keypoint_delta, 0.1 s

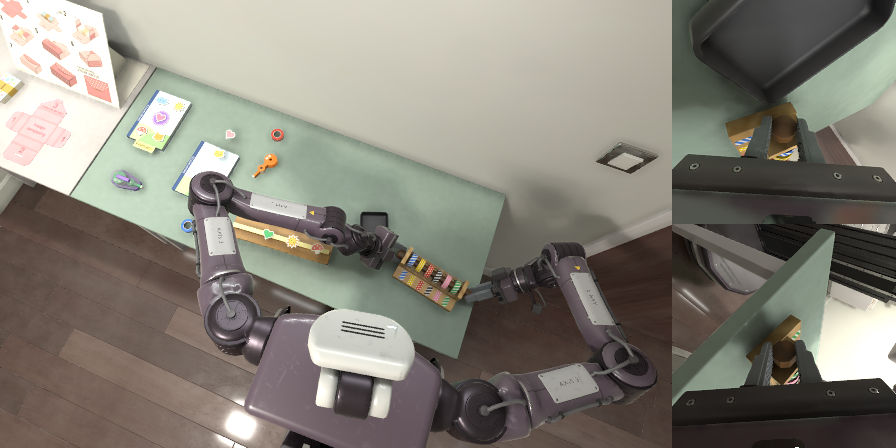R 385 1106 160, -79 57 -20, -37 -72 -59, 26. L 189 1106 281, 68 73 3, 47 -47 75, 29. Base. Camera 1151, 1 95 32, 100 -1 0

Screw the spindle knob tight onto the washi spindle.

R500500500497495496503508507 L501500500494506493502497507 B500500500
